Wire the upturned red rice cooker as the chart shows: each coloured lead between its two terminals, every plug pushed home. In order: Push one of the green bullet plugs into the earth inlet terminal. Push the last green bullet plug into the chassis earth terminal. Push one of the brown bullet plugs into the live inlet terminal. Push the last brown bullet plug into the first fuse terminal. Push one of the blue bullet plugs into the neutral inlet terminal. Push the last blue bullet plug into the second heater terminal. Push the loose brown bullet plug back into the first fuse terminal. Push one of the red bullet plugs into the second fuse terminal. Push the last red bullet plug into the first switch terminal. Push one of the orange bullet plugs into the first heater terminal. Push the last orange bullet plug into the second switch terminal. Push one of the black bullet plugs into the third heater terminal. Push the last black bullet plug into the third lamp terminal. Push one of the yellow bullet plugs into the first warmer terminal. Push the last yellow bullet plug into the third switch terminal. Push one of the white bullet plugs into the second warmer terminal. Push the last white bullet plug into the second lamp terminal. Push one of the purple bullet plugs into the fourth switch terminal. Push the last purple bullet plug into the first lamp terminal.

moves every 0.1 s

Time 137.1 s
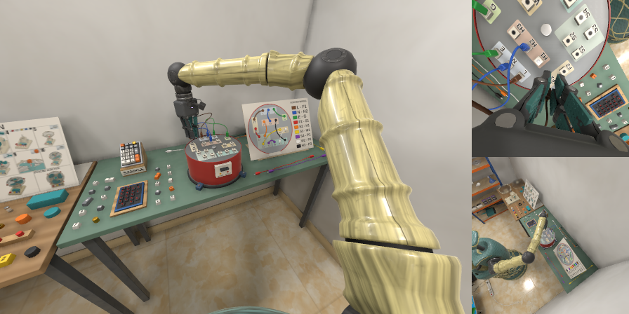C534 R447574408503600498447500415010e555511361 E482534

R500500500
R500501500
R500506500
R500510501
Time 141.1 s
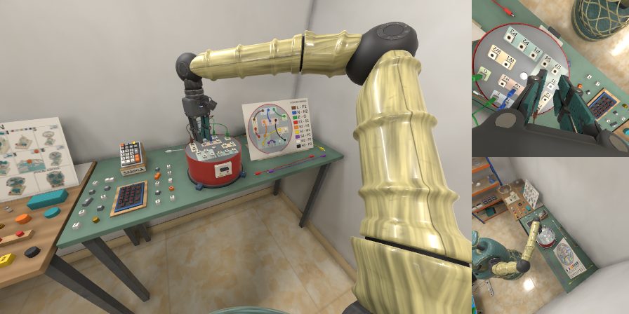C534 R464566386504600496426501433024e575500350 E482534

R513484482500517500500
R511488486499513500500
R506492490499509500500
R502495495499505499500
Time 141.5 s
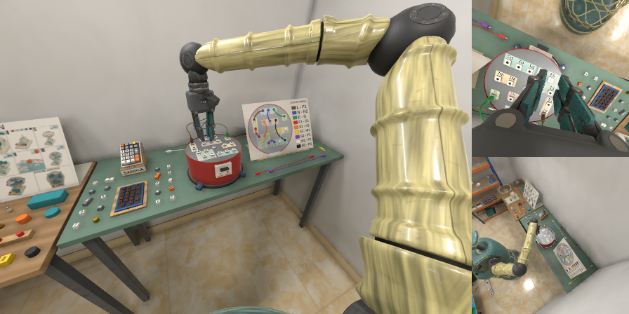C534 R468560380503600496414500449024e581495345 E482534

R501497498500502499500
R500500500
hold
R501500501500500500497
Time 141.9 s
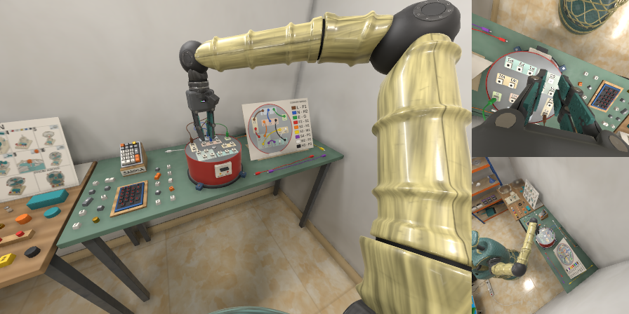C534 R469560380503600496413501451024e581495344 E482534

R512495504e512505500
R527491509
R544491515
R555494518
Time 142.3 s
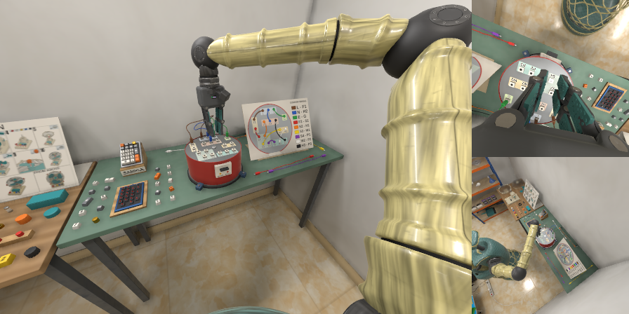C534 R480557384503600496413501451021e590497343 E482534

R559497520
R560499521500500500500e546520490
R560500521e545522490
R562501521501500500500e542521488
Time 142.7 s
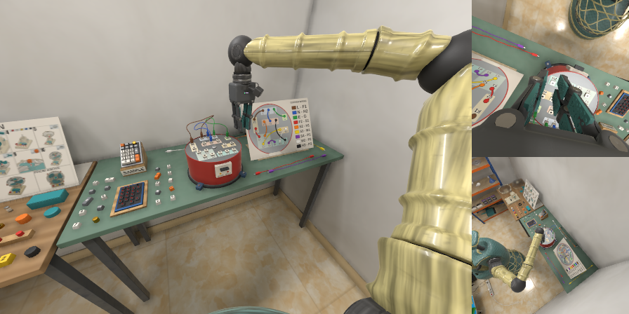C534 R505556393502600496413500451021e610505339 E482534

R561500520e539520486
R560500520e536520486
R558500520500507499500e532518486
R555500519501516499500e528515486
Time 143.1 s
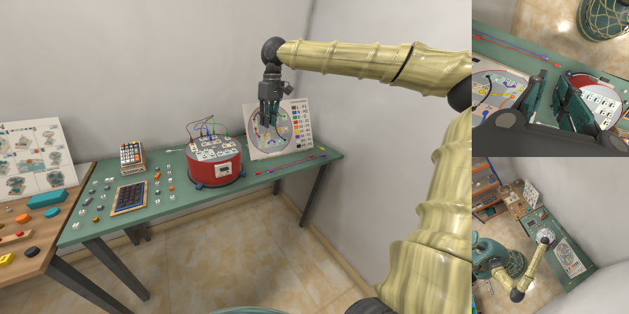C534 R531556403501600496411499455021e626514333 E482534

R553500518501522499500e525513485
R553500518501525499500e522512486
R552499519501526499500e519512488
R553500519501527499500
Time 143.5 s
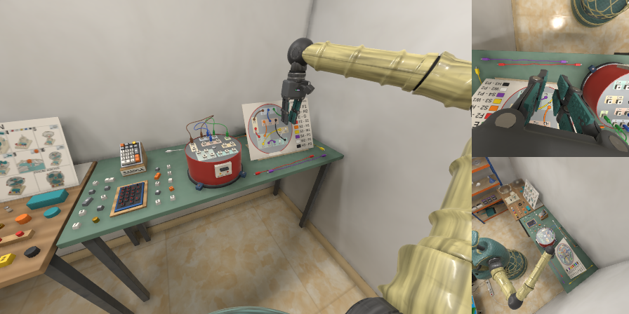C534 R555557411500600497401499488021e637520327 E482534

R552500519501527499500
R551501520501527499500
R551507521501527499500
R550515520501527499500e512515496
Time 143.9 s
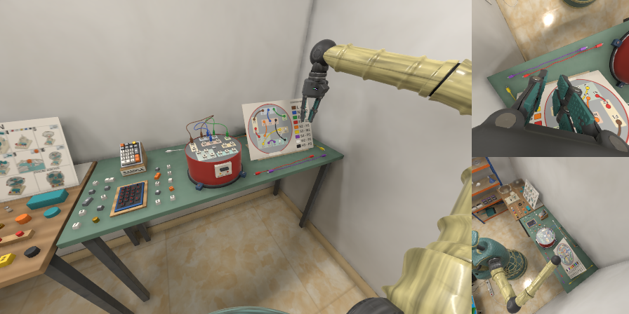C534 R577558420498600498404499528021e643524323 E482534

R545527519501527499500e512519498
R537539517500527499500e511519498
R526548513501527498500e510519499
R516554509501526498500e509519500
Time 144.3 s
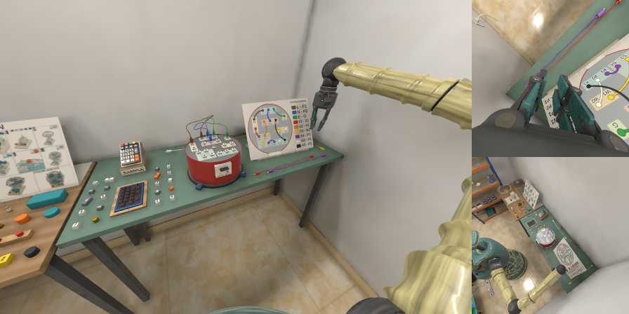C534 R593574428498600499422500563021e648533322 E482534

R507557506501526499500e507517501
R501559505501526499500e505516503
R498554504501524499500e503514504
R497547502501520499500e502512504
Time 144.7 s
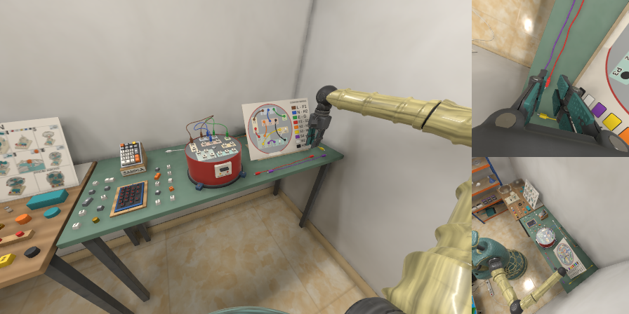C534 R595599430499600499451500587021e650540323 E482534

R498537501501513499500
R499525500501505500500
R499513500
hold
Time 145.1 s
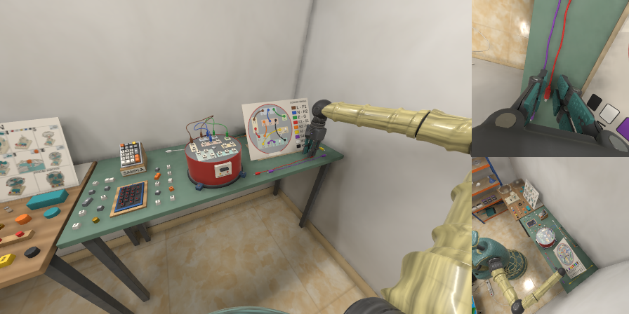C534 R594611431500600500462500592021e650542324 E482534

hold
hold
hold
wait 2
R499499499500501500500
